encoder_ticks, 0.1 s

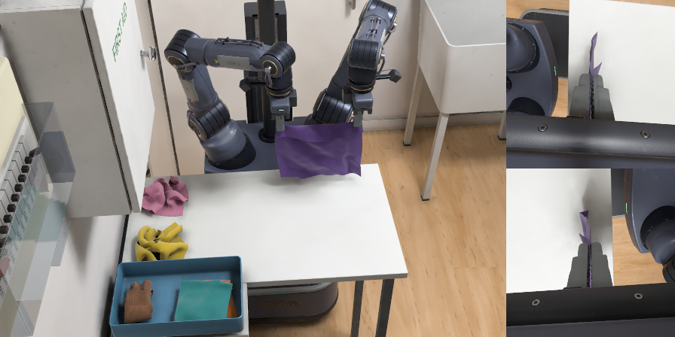R joints -34 25 22 70 -16 106 -35, 339 14 1107, -10 1 -99, -99 1 10, 2. L joints -20 2 0 83 -17 107 -72, 341 223 1108, -10 0 -99, 99 0 -10, 2. Torso joints 396. Base. Camera 1709 -53 2169, -75 -1 -66, 3 100 -5
1666,2332,2299,2849,1868,3250,1652,2,1817,2069,2046,2989,1853,3269,1226,2,396,0,0,2048

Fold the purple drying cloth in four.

1667,2331,2299,2849,1868,3251,1652,0,1817,2069,2047,2989,1852,3269,1226,0,396,0,0,2048
